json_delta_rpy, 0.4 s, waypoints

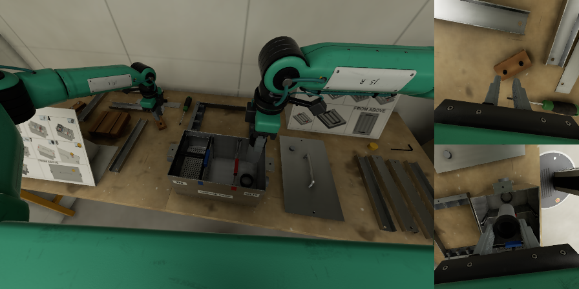R 421 -90 273, 0 0 -100, -99 10 0, 45. L 699 308 74, 0 0 -100, 99 -12 0, 23. Base. Head 3 53. Camera 130 5 638, 59 3 -80, 5 -100 0

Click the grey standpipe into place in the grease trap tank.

{"right": {"position": {"x": -1.3, "y": -5.2, "z": -116.6}, "rotation": {"roll": 0.5, "pitch": -0.4, "yaw": 0.0}, "grip": 0.32}, "left": {"position": {"x": 0.3, "y": -1.5, "z": -0.3}, "grip": 0.30}}
